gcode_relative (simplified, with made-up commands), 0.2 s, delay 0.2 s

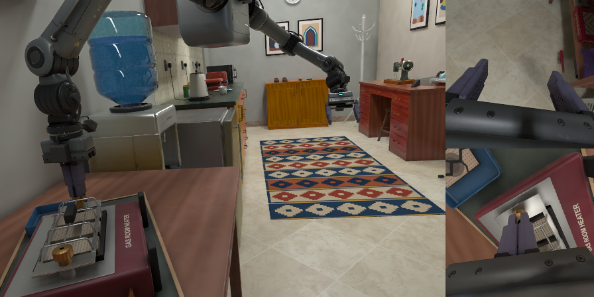R -142 -650 132, 0 0 -100, 95 30 0, 6. L 443 138 139, 14 -73 -67, -99 -17 -3, 94. Base. Camera 403 -1167 378, -33 91 -25, 94 32 -8

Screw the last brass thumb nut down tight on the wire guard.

T1 G91 G1 X0.1 Y0.0 Z4.0 A0.0 B0.0 C11.3 S7.8
